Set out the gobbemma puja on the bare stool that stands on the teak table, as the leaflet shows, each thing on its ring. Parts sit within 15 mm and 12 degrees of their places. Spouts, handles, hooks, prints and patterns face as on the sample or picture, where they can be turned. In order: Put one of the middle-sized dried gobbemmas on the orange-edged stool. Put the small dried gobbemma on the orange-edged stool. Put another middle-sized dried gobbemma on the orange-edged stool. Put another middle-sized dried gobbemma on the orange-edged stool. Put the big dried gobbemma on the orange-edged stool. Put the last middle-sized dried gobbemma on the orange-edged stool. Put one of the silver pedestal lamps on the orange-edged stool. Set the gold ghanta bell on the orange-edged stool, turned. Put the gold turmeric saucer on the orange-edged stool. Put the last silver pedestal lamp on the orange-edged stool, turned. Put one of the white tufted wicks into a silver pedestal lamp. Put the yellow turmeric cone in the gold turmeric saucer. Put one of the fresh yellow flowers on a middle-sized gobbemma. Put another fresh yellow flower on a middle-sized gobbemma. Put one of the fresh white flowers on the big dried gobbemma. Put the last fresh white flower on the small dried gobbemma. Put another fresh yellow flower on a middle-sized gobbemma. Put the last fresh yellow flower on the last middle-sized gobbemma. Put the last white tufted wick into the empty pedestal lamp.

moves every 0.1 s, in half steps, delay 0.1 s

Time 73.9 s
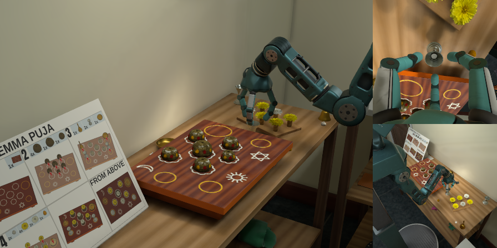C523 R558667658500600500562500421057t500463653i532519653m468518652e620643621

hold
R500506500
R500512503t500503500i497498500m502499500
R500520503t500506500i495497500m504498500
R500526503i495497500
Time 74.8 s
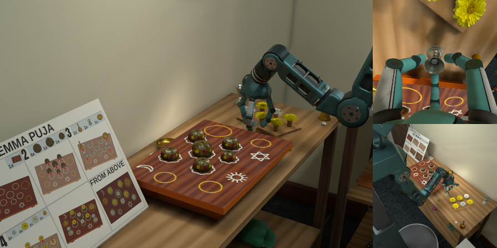C523 R558673659500600500562500421041t500473653i525514653m474515652e623643620

Rt500506500i495497500m504498500
Rt500506499i495497499m504498500
Rt500501499i499499499m504498500
Rt500503499i496497498m503498499
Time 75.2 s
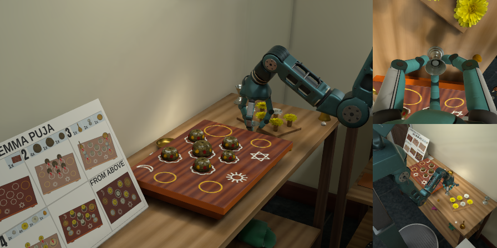C523 R558673659500600500562500421032t500478653i521512653m477513653e623643620

R500498500t500506497i491495496m507496497
R500490500t500510496i487493494m510494495
R499476498m510494495
R499452496500498500500
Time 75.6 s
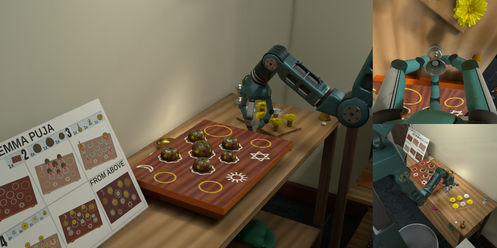C523 R558673659500600500562500421029t500479652i520511652m478513652e623643620

R500434487500494500500
R499428466500486500500
R501430444500480500500
R503446426499476498500
